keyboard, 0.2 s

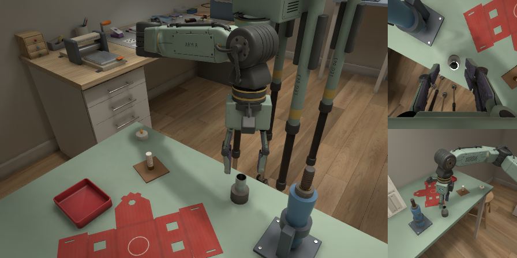R 96 403 453, 0 99 -12, -99 2 16, 56. Base. Camera 516, -2 57 82, 100 3 0

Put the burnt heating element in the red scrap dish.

> d6 r30 s6 k7 q2
